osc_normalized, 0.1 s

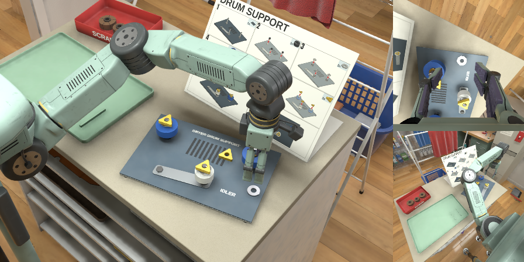R 564 -443 105, 0 0 -100, -92 -40 0, 70. Base. Camera -75 -801 980, 52 44 -73, 65 -76 0

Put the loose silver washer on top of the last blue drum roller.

[-0.012, -0.007, -0.107, 0.003, 0.000, 0.032, -0.16, 0.000, 0.000, 0.000]
